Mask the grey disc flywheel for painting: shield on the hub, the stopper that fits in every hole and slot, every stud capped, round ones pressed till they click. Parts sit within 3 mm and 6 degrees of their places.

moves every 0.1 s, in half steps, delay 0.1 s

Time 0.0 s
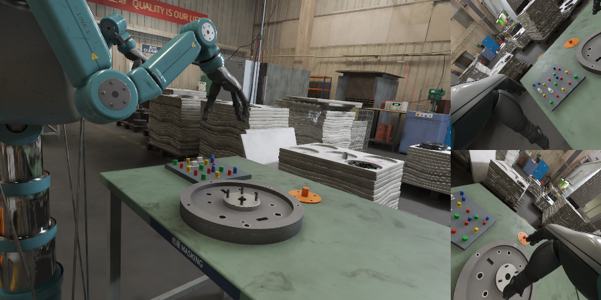C512 R501520449500600500583500556096t515488623i521606624m504606625e446510386 L428507514500600500417500445096t515512623i521394624m504394625e354501527

hold
B500499497
B501497488
B501494476
B502491465
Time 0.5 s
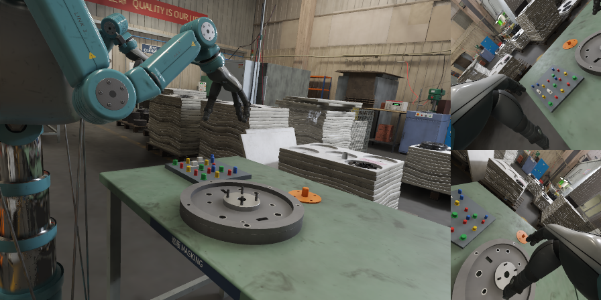C512 R502520446500600500584500554096t515488623i521606624m504606625e445510384 L431507512501600500415500447096t515512623i521394624m504394625e356501527

B502488455
B502486445
B503484437
B503483431
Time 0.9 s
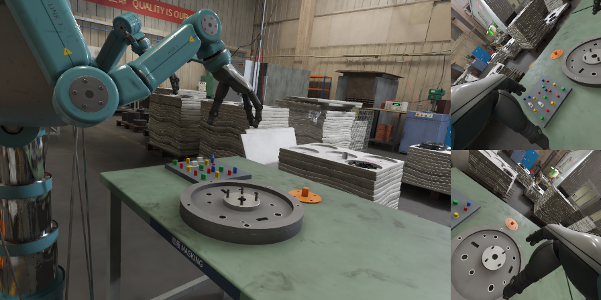C512 R508520422500600500591500541096t515488623i521606624m504606625e442510372 L446507498500600500409500460096t515512623i521394624m504394625e373501525

B503482426
B503481423
B503480422
B503480424
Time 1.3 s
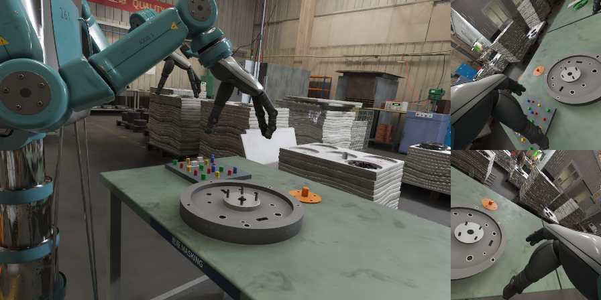C512 R509520386500600500598500519096t515488623i521606624m504606625e434510352 L466507474500600500402500481096t515512623i521394624m504394625e400501517

B503481426
B502483431
B502484437
B502486445
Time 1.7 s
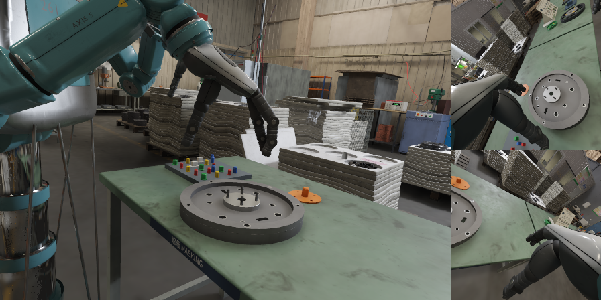C512 R502520351500600500600500497096t515488623i521606624m504606625e421510334 L480507446500600500400500503096t515512623i521394624m504394625e425501502

B502489453
B502491464
B502494475
B501497487
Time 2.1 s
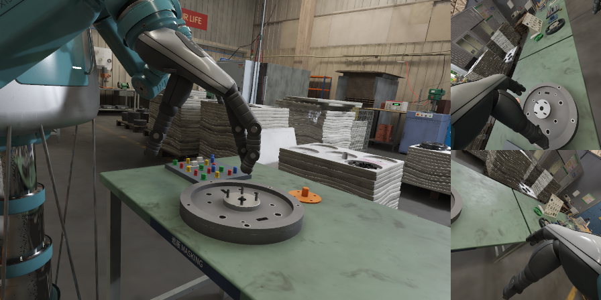C512 R494520332500600500599500484096t515488623i521606624m504606625e411510324 L484507429500600500401500516096t515512623i521394624m504394625e439501490

hold
hold
hold
hold
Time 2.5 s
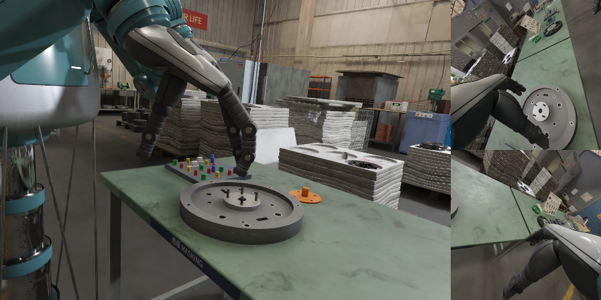C512 R493520330500600500598500483096t515488623i521606624m504606625e409510323 L485507428500600500402500518096t515512623i521394624m504394625e441501488

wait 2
Li501500500
Li502500500m501500500
Lm502500500
Li502500500
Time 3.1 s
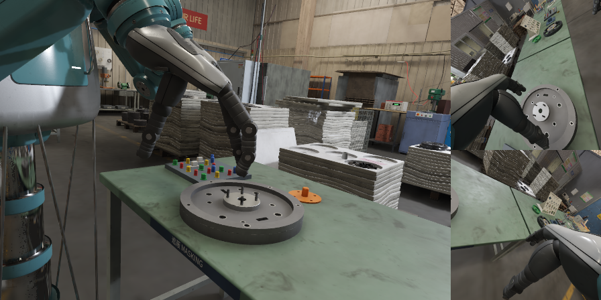C512 R493520330500600500598500483096t515488623i521606624m504606625e409510323 L485507427500600500402500518096t515512623i522395624m504394625e441501488

hold
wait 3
B504498496
B515493485
B527486472
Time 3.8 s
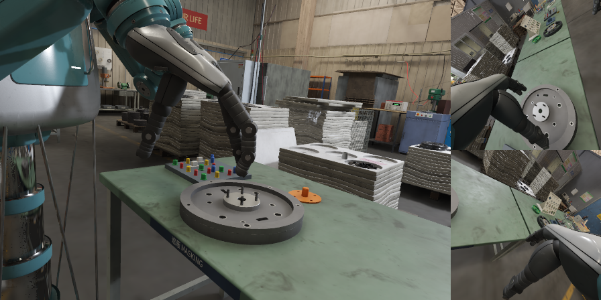C512 R493520330500600500598500482096t515488623i521606624m504606625e409510322 L485507427500600500402500518096t515512623i524395624m506394625e442501488

B534481465
B531483468
B519490480
hold
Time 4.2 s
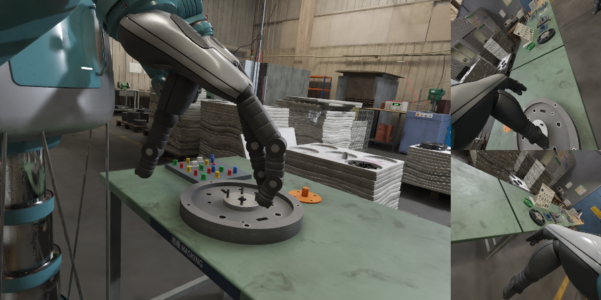C512 R498521310500600500596500473096t515488623i521606624m504606625e413510312 L499507408500600500404500527096t515512623i524395624m506394625e460501473

hold
hold
hold
hold
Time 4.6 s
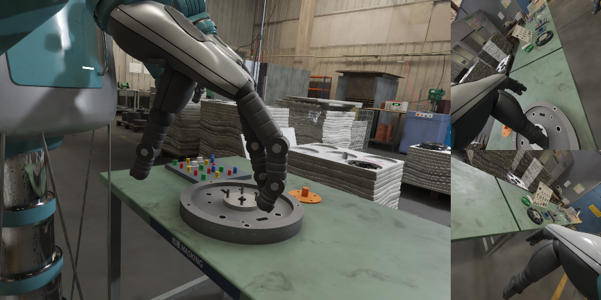C512 R497520309500600500596500472096t515488623i521606624m504606625e413510310 L499507407500600500404500528096t515512623i524395624m506394625e462501472

hold
hold
hold
hold
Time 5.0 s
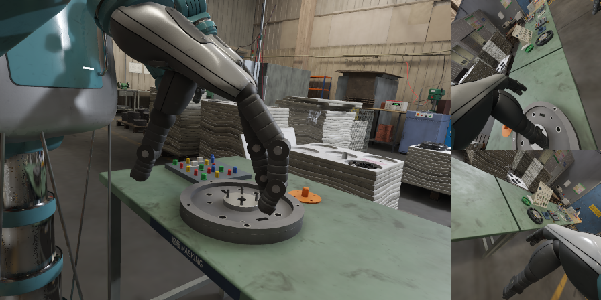C512 R497520309500600500596500472096t515488623i521606624m504606625e413510310 L500507406500600500404500528096t515512623i524395624m506394625e462501472

hold
L514500514t500498501i500506501m500503500
L531500530t500492501i500511501m500508500
L548502549500498500500t500488501i500514501m500512500
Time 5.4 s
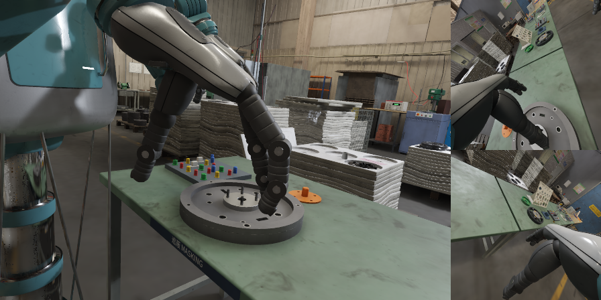C512 R498520309500600500596500472096t515488623i521606624m504606625e413510310 L501507407500600500404500528096t515512623i524396625m506394625e462500472

L562502562500496500500t500487501i500512500m500512500
L571502570500494500500i500511500m500512500
L576502574500494500500t500495499i500511500m500512500
L578504575500494500500t500497498i500511500m500512500
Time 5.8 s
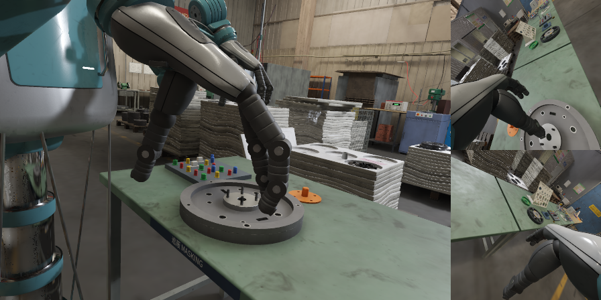C512 R498520309500600500596500472096t515488623i521606624m504606625e413510310 L513507419500600500403500526072t515497626i524413626m506409625e461496482

L578506575t500493499i500511500m500512500
L578506575500496498500t500490500i500505500m500511500
L578508575500494498500t500489500i500505500m500505500
L578510575500494498500t500489500m500504500
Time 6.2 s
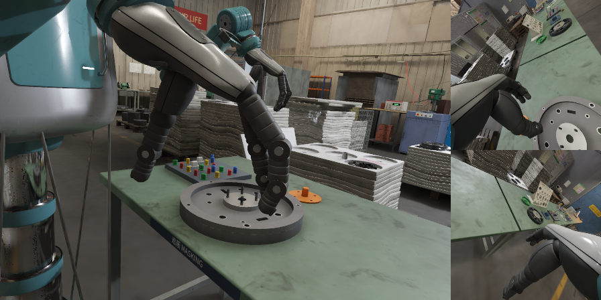C512 R498520309500600500596500472096t515488623i521606624m504606625e413510310 L529509434500600500403500523052t515491624i524425626m506423625e461491490

L578512575502494500500t500496499i500505499m500503499
L576514576502494500500t501480496i499512497m500513496
L576516574500494500500t500498500i500499500m500501500
L576520574500494498500t500490499i499503500m500504500
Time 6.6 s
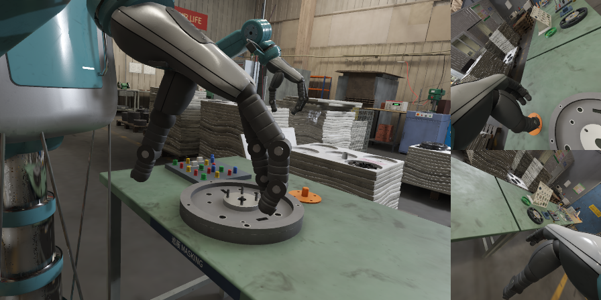C512 R498520309500600500596500472096t515488623i521606624m504606625e413510310 L545511450499600500402499518034t516479624i524431625m506430624e463487492

L575524572500494498500t499506501i500494501m500494502
L573530570t499504501
L573536568502496500500
L569546567502494500500
